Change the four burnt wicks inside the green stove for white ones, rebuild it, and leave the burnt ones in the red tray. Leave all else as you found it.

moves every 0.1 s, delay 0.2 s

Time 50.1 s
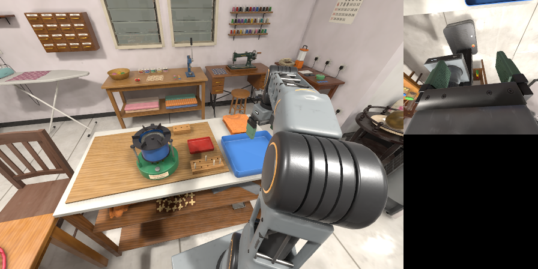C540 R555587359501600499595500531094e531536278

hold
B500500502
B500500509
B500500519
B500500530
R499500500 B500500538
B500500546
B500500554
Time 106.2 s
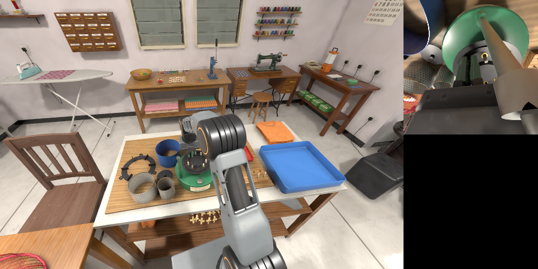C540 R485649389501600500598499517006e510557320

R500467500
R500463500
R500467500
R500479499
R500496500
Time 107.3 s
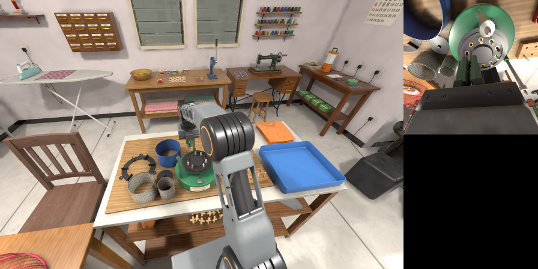C540 R484631390501600500598499517006e512552315

R523497514506500499500
R536500521507500499500
R545504526506500499500
R549507528506500498500
R551509527507500498500
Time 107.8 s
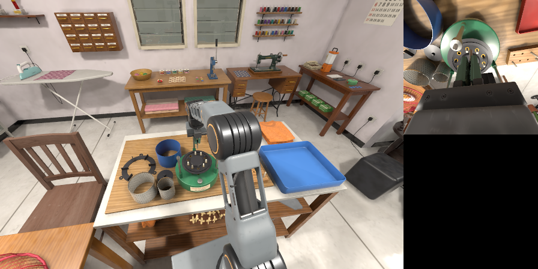C540 R499631398502600509598496517006e517552316

R552509525508500498500
R553508522508500498500
R554508520508500498500
R555509517508500498500
R556509514508500498500
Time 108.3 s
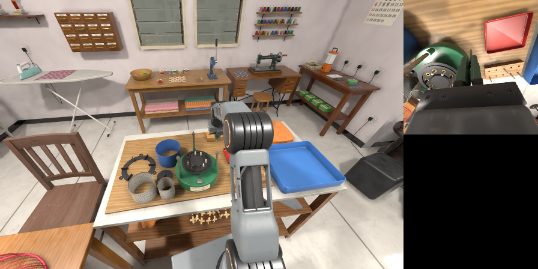C540 R523635409505598521598492517006e525554320

R556509510508500499500
R555512508508500499500
R552519507508500498500
R547528507509501497500
R537538505510501498500
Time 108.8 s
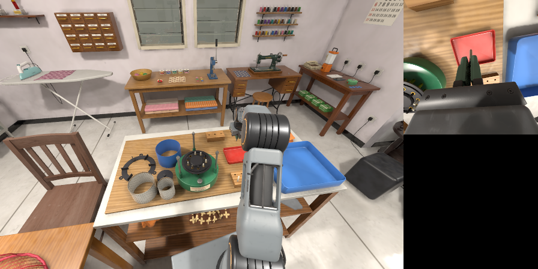C540 R555642416507593536598487516006e538558324

R526543504509500498500
R514539502507500498500
R506532501505500499500
R501521500
R500513500501500500512
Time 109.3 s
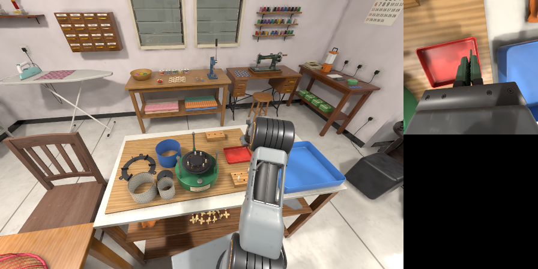C540 R567660418510587548598482513006e545564328

R500506500
hold
hold
R499500500
hold
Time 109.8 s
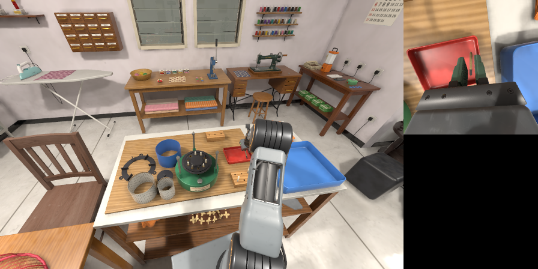C540 R568665418510587549597482513018e546567331

hold
hold
R500495499498500500500
R498488496495500501500
R494480485491500502500
R489476472487500502500
